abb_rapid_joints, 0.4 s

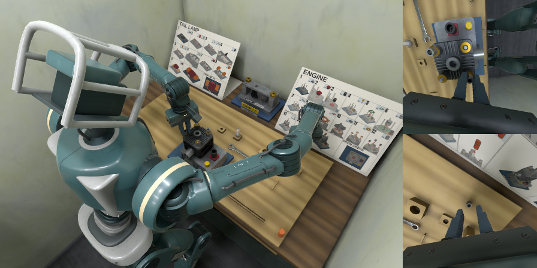R joints 89 30 -114 43 -73 73 -33, 615 -337 70, 0 0 -100, 69 -72 1, 27. L joints 94 19 -85 119 -84 93 -10, 314 9 206, 0 -1 -100, -94 35 0, 13. Torso joints 355. Base. Camera -91 -494 947, 45 46 -77, 66 -75 -7
T_ROB_R: MoveAbsJ [89.3,30.4,-113.5,43.3,-72.8,73.2,-33.5], vmax, fine, tool0;
T_ROB_R: g_MoveTo 27.3;
T_ROB_L: MoveAbsJ [93.8,18.6,-84.8,118.7,-83.6,93.4,-9.8], vmax, fine, tool0;
T_ROB_L: g_MoveTo 13.4;
Set_torso [354.7];
Set_base [0.0,0.0,0.0];

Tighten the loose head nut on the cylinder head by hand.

T_ROB_R: MoveAbsJ [88.5,30.0,-113.5,42.6,-72.8,72.7,-33.7], vmax, fine, tool0;
T_ROB_L: MoveAbsJ [91.4,18.8,-83.8,119.1,-85.9,94.9,-64.3], vmax, fine, tool0;
T_ROB_L: g_MoveTo 0.0;
Set_torso [360.9];
Set_base [0.2,-0.1,0.0];
